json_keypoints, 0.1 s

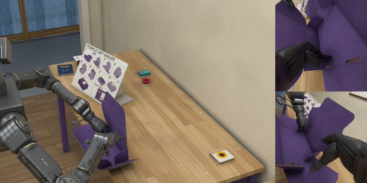R 493 -141 921, 17 26 -95, 66 69 30, 81, tips 12 -11 103, 18 89 104, 3 90 105, -10 91 101, -23 88 86. L 522 100 814, 32 15 -93, -44 90 -1, 0, tips 11 -34 104, 17 -43 105, 1 -43 103, -10 -42 101, -23 -42 92. Base. Camera -15 -1616 2118, 35 79 -50, 92 -40 0
{"right": {"points": [472.4, -172.6, 1035.1, 459.4, -175.9, 905.7, 525.6, -106.7, 936.4], "thumb": [12.5, -11.2, 102.9], "index": [17.5, 89.1, 104.2], "middle": [3.2, 90.2, 104.6], "ring": [-10.3, 91.0, 101.3], "little": [-23.3, 87.6, 85.9]}, "left": {"points": [483.7, 82.1, 926.2, 518.0, 108.9, 813.9, 526.8, 91.0, 814.1], "thumb": [11.1, -33.9, 103.9], "index": [17.0, -43.0, 104.7], "middle": [1.4, -42.6, 103.2], "ring": [-10.2, -42.4, 101.1], "little": [-23.5, -41.9, 91.9]}, "base": [0.0, 0.0, 0.000]}

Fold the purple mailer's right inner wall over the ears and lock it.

{"right": {"points": [472.6, -197.4, 1030.2, 464.7, -183.4, 901.1, 539.9, -130.2, 941.4], "thumb": [12.4, -12.4, 102.2], "index": [17.5, 91.1, 103.5], "middle": [3.2, 91.0, 104.3], "ring": [-10.6, 91.7, 101.0], "little": [-23.2, 89.9, 84.3]}, "left": {"points": [486.3, 85.3, 912.2, 518.6, 112.3, 799.4, 527.5, 94.5, 799.4], "thumb": [18.7, -70.2, 80.4], "index": [16.0, -23.4, 93.7], "middle": [3.7, -34.5, 99.4], "ring": [-9.6, -38.0, 99.7], "little": [-22.7, -40.9, 91.5]}, "base": [0.1, 0.0, 0.000]}
